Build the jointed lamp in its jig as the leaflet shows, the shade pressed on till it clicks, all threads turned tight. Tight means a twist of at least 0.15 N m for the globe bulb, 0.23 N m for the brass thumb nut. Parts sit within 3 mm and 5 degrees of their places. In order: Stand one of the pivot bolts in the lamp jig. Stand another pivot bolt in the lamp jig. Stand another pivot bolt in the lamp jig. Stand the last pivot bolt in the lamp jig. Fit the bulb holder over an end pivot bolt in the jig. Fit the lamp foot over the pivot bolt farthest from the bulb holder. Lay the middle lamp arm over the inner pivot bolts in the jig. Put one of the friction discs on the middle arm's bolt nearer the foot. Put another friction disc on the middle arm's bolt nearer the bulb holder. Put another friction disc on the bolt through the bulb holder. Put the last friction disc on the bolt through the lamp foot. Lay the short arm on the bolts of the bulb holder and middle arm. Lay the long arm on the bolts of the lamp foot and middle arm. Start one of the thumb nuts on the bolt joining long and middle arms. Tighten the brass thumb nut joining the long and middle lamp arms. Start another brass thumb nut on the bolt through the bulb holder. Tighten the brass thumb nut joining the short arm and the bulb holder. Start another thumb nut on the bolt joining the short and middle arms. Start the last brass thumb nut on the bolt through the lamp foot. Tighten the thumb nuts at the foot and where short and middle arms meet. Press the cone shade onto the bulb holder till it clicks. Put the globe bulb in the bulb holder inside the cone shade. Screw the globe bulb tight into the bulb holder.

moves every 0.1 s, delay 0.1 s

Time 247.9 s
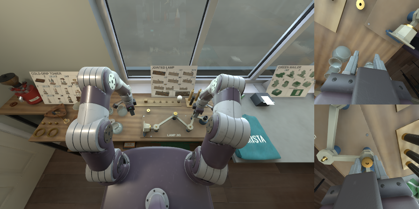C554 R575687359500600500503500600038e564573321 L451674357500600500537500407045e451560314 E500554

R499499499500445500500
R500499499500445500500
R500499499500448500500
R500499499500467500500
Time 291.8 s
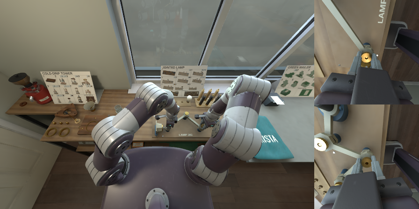C554 R584686334500600500494500400029e572565310 L521687333499600500469500405029e495571306 E500554

R501503500500556500500 L501504500500557499500
R500503500500557500500 L501504500500557499500
R500503500500558500500 L500503500500557499500
R499502500501557500500 L500503500500557499500
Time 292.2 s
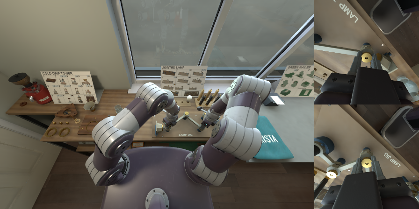C554 R584686334500600500422499437029e572565311 L521687334499600500409499460029e495571306 E500554

R499502500501557500500 L499502500500557499500
R498501500500553500500 L499502500500553500500
R498501500500534500500 L499502500500533500500
L499502500500512500500
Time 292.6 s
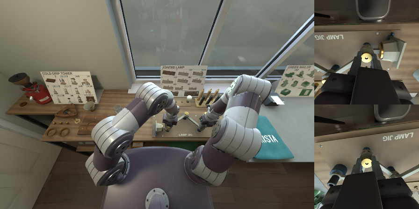C554 R584686334500600500400500502029e571565310 L521687333499600500404499528029e494571306 E500554

R499501499
hold
R499499500 L499499500
hold
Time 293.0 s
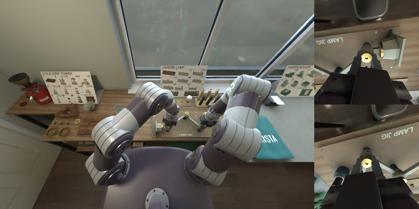C554 R584686333500600500400500504029e571565310 L521687333499600500404499529029e494571306 E500554

hold
hold
R499499499500500500500 L499499499500500500500
hold
hold
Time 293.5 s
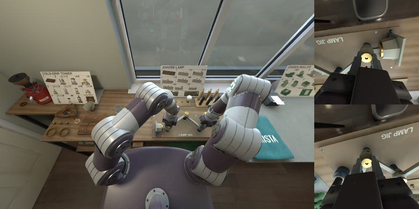C554 R583686333499600500400500504029e571565310 L521687333499600500404499529029e494571306 E500554

hold
R499499499500500500510 L499499499500500500510
L499499499500500500509
hold
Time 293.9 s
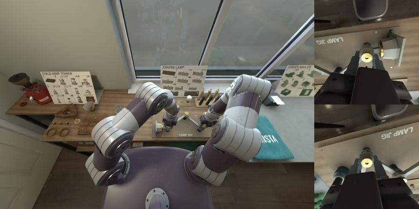C554 R584686333499600500400499504039e571565310 L521687333499600500404499529039e494571306 E500554

R499500499500486500500 L499500499501486500500
R499501499501463500500 L499501499501464500500
R499501499501449500500 L499501499501449500500
R499499499500445499500 L499501499501445500500
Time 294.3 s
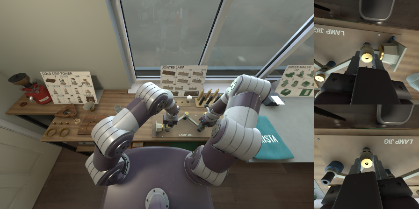C554 R583687333499600500408500460039e571565310 L521688333499600500401499485038e494571306 E500554

R499499499500444499500 L499500499501444500500
R499499499500444500500 L499499499501444500500
R499499499500443500500 L499499499501444500500
R499499499500443500500 L499499499501444500500
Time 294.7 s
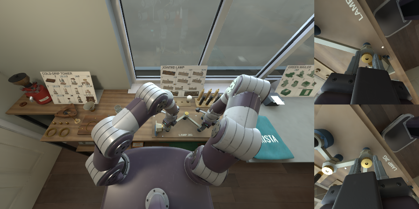C554 R583687333500600500469500405039e571565310 L521688333499600500445500417038e494571306 E500554

R499499499500444500500 L499499499501444500500
R499498499500445500500 L499499499500445500500
R499498499500444500500 L499499499500445500500
R499499499500444500500 L499499499501444500500
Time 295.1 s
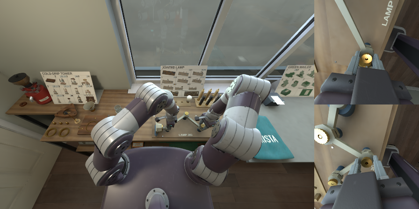C554 R583687333500600500550500413039e571565310 L520688333499600500524500403038e494571306 E500554

R499499499500444500500 L499499499501444500500
R499499499500444500500 L499499499501444500500
R499499500500444500500 L499499499501445500500
R499499500500444500500 L499499499501445500500
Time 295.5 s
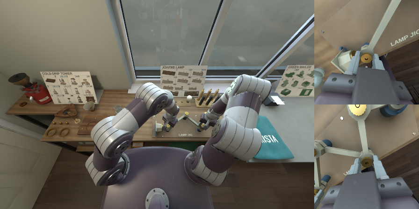C554 R583687333499600500598501478039e571565310 L520688333499600501588501452038e494571305 E500554

R499499499500444499500 L499499499500444499500
R499499499500444499500 L499499499500444499500
R499499499500444500500 L499499499501444500500
R499498499500444500500 L499499499501445500500
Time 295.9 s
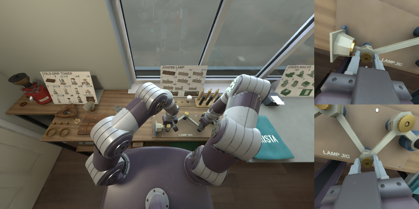C554 R583687333500600500581500558039e571565310 L520687333499600500594501533038e494571305 E500554

R499498499500444500500 L499499499501444500500
R499499499500444500500 L499499499501444500500
R499499499500444500500 L499499499501445500500
R499499499501444500500 L499499499501445500500
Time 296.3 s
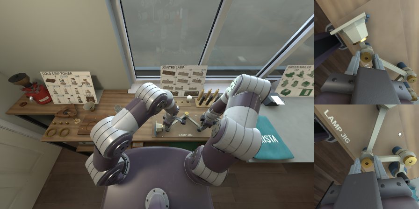C554 R583686333500600500511500599039e571565310 L520687333499600500539500592038e493571305 E500554

R499499499501444500500 L499499499501444500500
R499499498500445500500 L499499499501444500500
R499498499500459499500 L499499499501459500500
R499499499500481500500 L499499499500481500500
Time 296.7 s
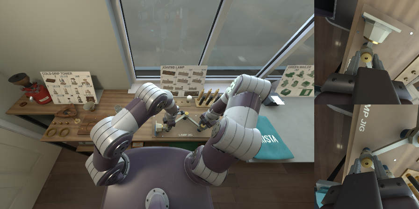C554 R583686333500600500441500580039e571565310 L520687333499600500466499594038e493571305 E500554

R499499499500495500500
R499499499500500500462 L499499500500500500462
hold
R499499499 L499500499
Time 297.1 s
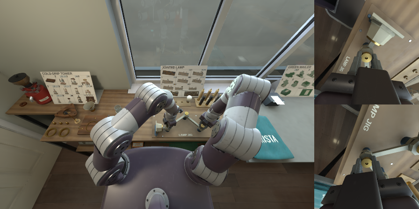C554 R583686333500600500437500578029e571565310 L520687333499600500462500592029e493571305 E500554

hold
hold
R500500499 L500501499
R501503499 L501503499
R502503499500514500500 L502504499500515499500
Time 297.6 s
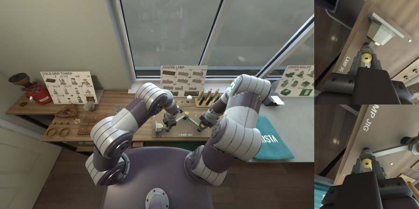C554 R584687334499600500437500578029e572565310 L521687334499600500462499592029e494571306 E500554

R502503499500537499500 L502504499499537499500
R502503500500552499500 L502504500499551499500
R501503500500556500500 L501504500499556500500
R501503499500556500500 L501504500499557500500
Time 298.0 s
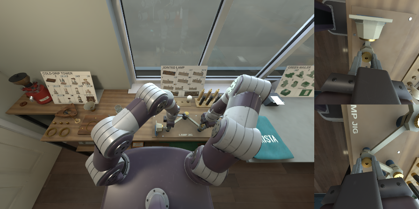C554 R584687334500600501498499600029e572565311 L522687334499600500527500596029e495572306 E500554

R501503499499557500500 L501504500499557500500
R501503499499557500500 L501504500499557499500
R501503499499557500500 L501504500499557499500
R501503499500557500500 L501504500500557499500
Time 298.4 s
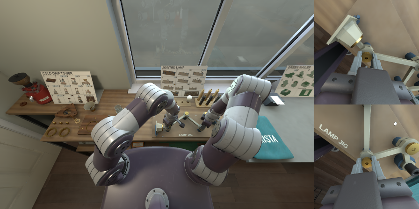C554 R584687334500600500573500568029e573565311 L521687333499600500589501545029e495571306 E500554

R501503499500557500500 L501504500500557499500
R501503499500556500500 L502504500500556500500
R501503500500556500500 L502504500499556500500
R501503500500557500500 L502504500499557500500
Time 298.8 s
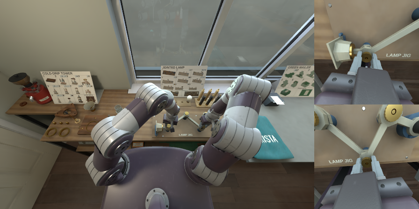C554 R584687334500600500600500492029e573565311 L521687333499600500593501464029e495571306 E500554

R501503499500557500500 L502504500499557499500
R501503499500557500500 L502504500499557499500
R501503499500557500500 L502504500500557499500
R501503499500557500500 L502504500500557499500
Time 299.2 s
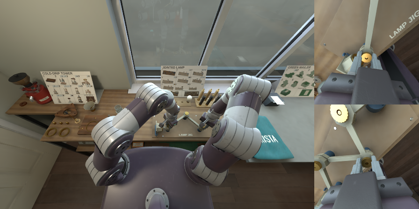C554 R585687334500600500560501420029e573565311 L521687333499600500535500406029e495571306 E500554

R500503499500556500500 L501504500499557500500
R500503499500556500500 L501504500499557500500
R500503499500557500500 L501504500500557499500
R500503499500557500500 L501504500500556499500
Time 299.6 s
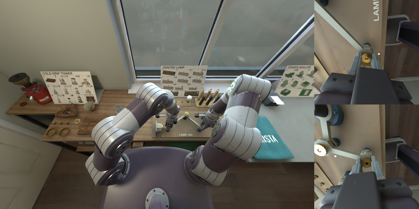C554 R584687334500600500482500402029e572565311 L521688334499600500454500411029e495571306 E500554

R500503500500557500500 L501504500500556500500
R500503500500557500500 L501503500500557500500
R500502500500557500500 L500503500499557499500
R499502500500557500500 L500502500499557499500
